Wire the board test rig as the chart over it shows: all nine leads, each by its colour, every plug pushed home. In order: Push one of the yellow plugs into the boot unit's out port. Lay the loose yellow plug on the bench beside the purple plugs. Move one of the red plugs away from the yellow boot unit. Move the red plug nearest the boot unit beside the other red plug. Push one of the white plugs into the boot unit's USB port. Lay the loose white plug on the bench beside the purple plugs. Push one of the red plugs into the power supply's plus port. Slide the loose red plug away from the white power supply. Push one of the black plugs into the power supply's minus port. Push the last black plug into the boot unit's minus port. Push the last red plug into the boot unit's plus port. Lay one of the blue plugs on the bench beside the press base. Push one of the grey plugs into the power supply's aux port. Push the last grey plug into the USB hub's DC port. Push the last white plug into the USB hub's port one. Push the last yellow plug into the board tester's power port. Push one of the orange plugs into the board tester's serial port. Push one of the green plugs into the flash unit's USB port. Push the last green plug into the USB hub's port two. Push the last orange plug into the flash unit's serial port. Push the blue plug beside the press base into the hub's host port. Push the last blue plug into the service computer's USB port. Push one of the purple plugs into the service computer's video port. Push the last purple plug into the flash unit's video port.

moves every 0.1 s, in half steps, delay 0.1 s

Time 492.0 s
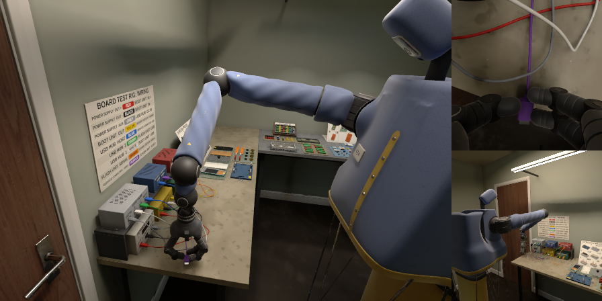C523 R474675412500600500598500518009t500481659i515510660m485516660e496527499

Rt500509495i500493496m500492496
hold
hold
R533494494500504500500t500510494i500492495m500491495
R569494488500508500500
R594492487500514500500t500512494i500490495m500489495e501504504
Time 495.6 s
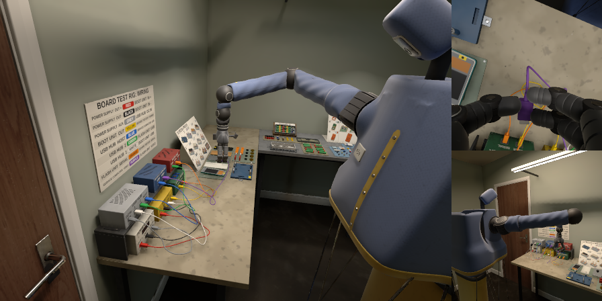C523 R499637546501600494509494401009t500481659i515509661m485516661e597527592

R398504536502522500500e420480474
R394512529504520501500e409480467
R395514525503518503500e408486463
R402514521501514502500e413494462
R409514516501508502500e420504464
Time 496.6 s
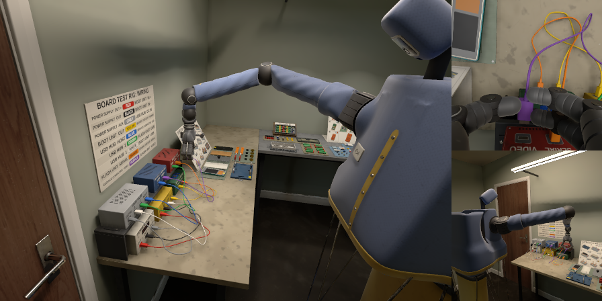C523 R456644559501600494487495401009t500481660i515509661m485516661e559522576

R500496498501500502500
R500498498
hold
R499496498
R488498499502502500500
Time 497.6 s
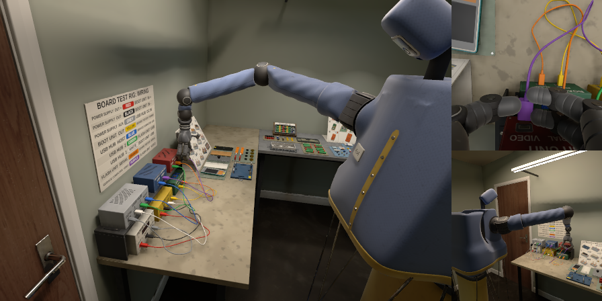C523 R449645560501600495485496401009t500481660i515509661m485516661e553522573

R494502499
R496500499
R496498499
R496498499
R496496499
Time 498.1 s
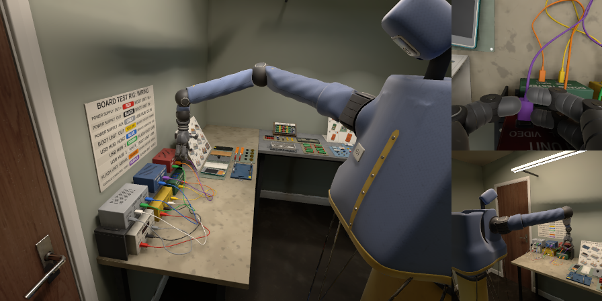C523 R447646560500600495485496401009t500481660i515509661m485516660e551523571

R496496499
hold
hold
R494494499501500502500
R490494500501500504500
R487494501501500504500
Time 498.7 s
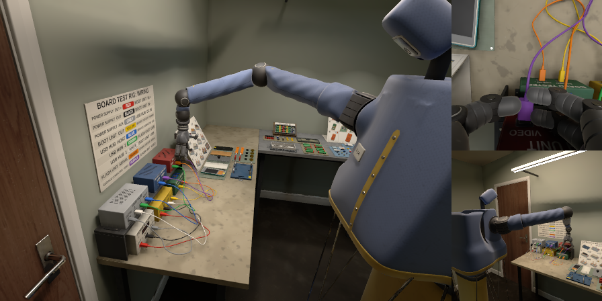C523 R447646560500600496485496401009t500482660i515509661m485516661e551523571

R485494500
Rt500519488i500485490m500483491
hold
hold
R499496498
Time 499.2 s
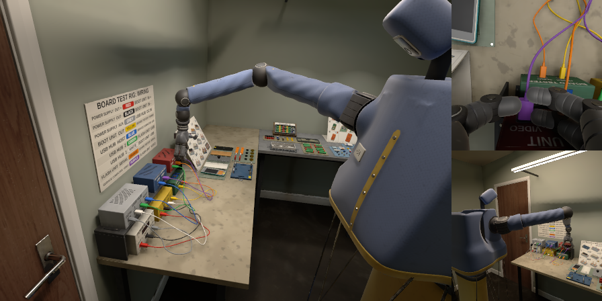C523 R445646561498600496486496401009t500482660i515509661m485516661e551523571

R503496497
R505496497500502500500
R503496497
hold
hold
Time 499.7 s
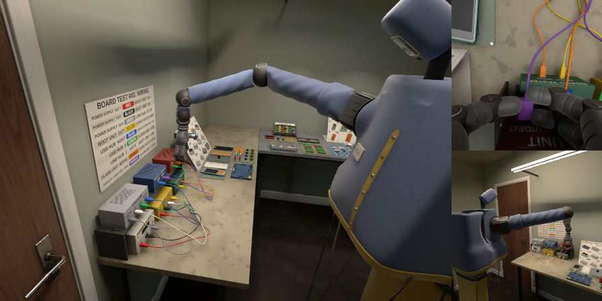C523 R445646560497600496486496401009t500482660i515509661m485516661e552523572

R501496496
R499496498
Rt500514492i500492494m500489494
R499496498t500503497i500504497m500498497
Rt500495500i500512499m500505499
Rt500494500i500513499m500506499
Rt500494500i500510501m500506500
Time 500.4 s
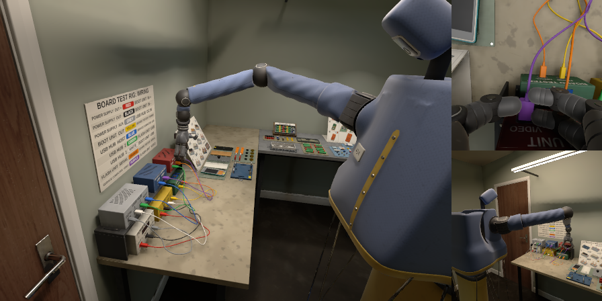C523 R445646561497600496486496401011t500481659i515513659m485517660e552524572

Rm500506501
Rt500500499m500506501
R499492496t500501500
R503482495m500505501
R508470494m500504501
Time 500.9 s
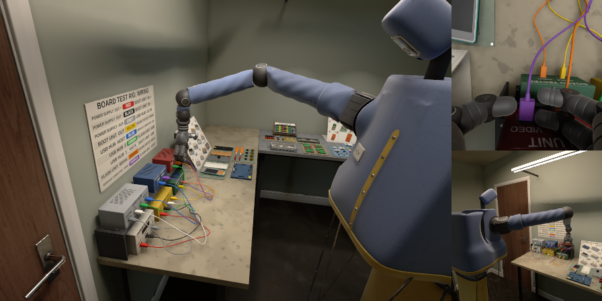C523 R446646561497600496485496401024t500476658i515522660m485522659e552524572

R522460493505500497500m500502501e502482499
R535458492508500494500m500499500e503474497
R524470494m500497500
hold
R502498499
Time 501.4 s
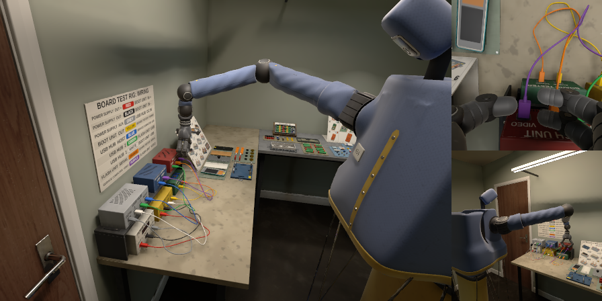C523 R450638559499600500485499401025t500477659i515522660m485525660e555518573

Rm500499500
R503492497t500495500i500504500m500504500
R503466497t500487501i500513501m500513501
R502438492t500484508i500520514m500520514
R497422470t500477517i500525518m500525517
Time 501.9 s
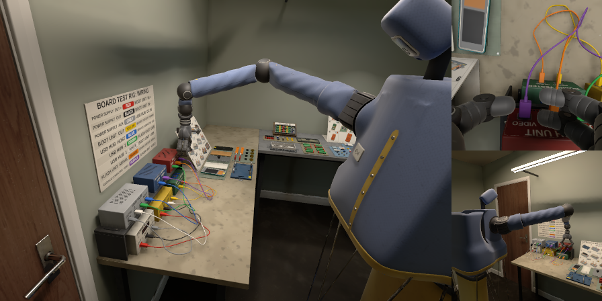C523 R450636560500600499485499401033t500472659i515527660m485527661e555517573

R489420444t500476515i500520513m500520512
R482438415i500514505m500514505e463470468
R477458395i500508502m500509502e452476461
R474468388t500497500i500505501m500505501e449482458
R476470389t500498499e449484456
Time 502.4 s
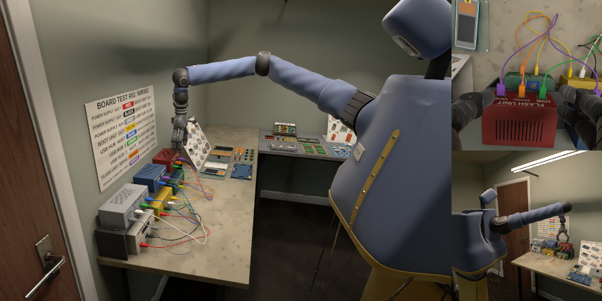C523 R447619545500600500485500401090t500443677i515555677m485555677e551509567

R476468389500500500500e450462446
R478468389t500499500e449460442
R478464389e450472444
R480470392e450484446
R481472404e453490449
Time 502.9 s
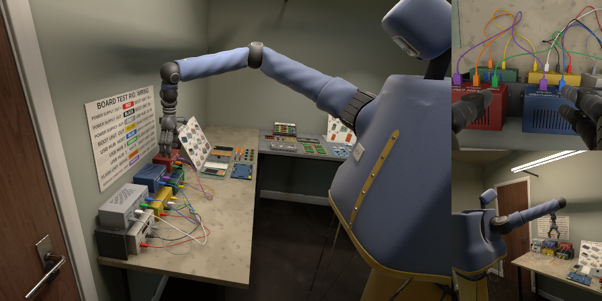C523 R439611512500600501485501401096t500440676i515558678m485558678e538499553

R483478419e461496457
R487482437e470494464
R493486455e479484468
R498490475
hold
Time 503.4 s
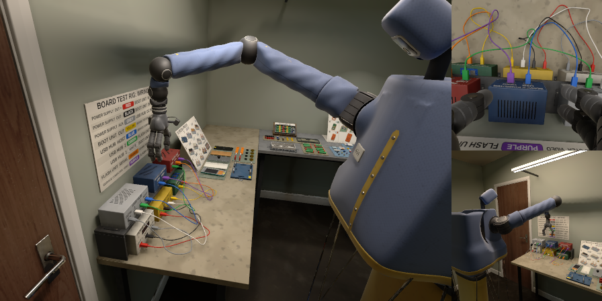C523 R434606492500600501485501401096t500440676i515558678m485558678e529494542

hold
R502496499
hold
hold
R503494497
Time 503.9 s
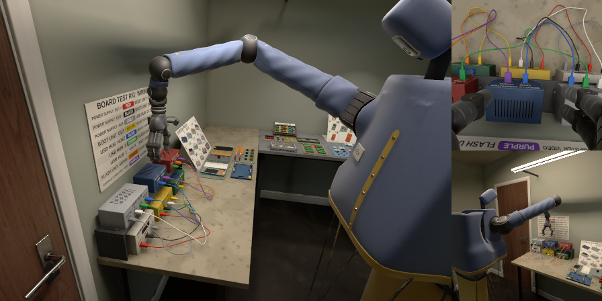C523 R434605491500600500485500401096t500440676i515558678m485558678e529494541

R503494497
hold
hold
R535500492
R571502487
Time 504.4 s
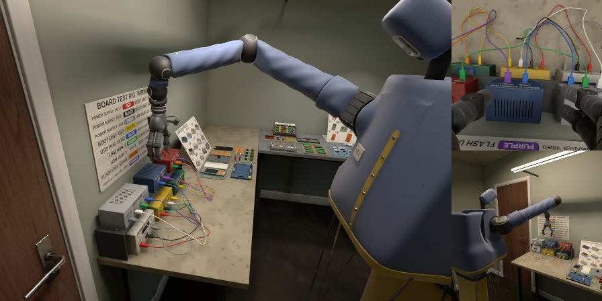C523 R435605491500600500485500401096t500440676i515558678m485558678e529494541

R601502484e544504548
R616504482e551502552
R623506477e551508552
R621506477e549512550
R610508480e545514542
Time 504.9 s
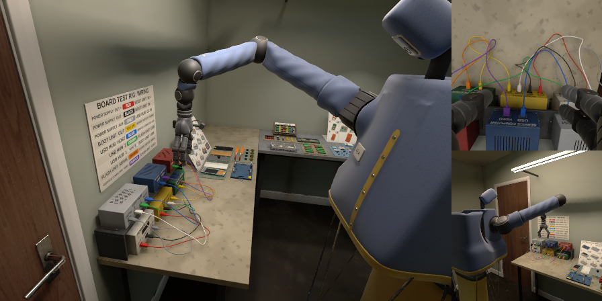C523 R465607486499600500485500401096t500440676i515558678m485558678e542494555

R597506483e539512534
R576504486
R554502489
R531500493
hold
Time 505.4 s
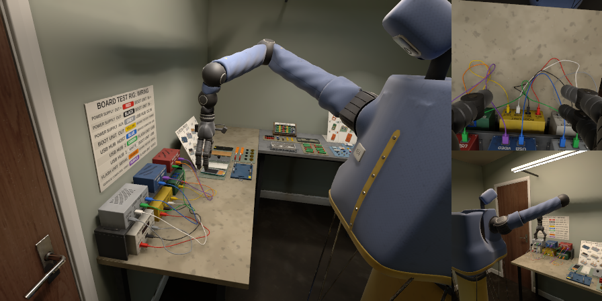C523 R486609483499600500485500401096t500440676i515558678m485558678e552496564

hold
hold
hold
hold
hold
